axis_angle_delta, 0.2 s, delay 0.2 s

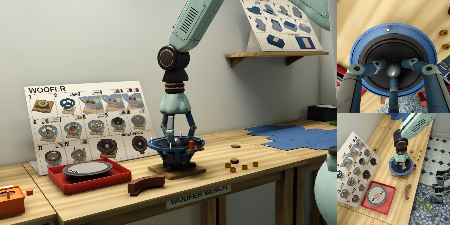R 473 145 91, 0 0 -100, -99 -11 0, 38, tips 0 -27 147, 24 14 147, -23 13 147. Base. Camera -349 746 321, 81 -57 -14, -58 -82 -3

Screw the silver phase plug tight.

position: 0.0 0.0 0.0; rotation: 0.04 -0.03 1.00 1.8; gripper: 3.0; thumb: 0.0 0.5 0.0; index: -0.4 -0.2 0.0; middle: 0.4 -0.2 0.0
base: 0.0 0.0 0.0
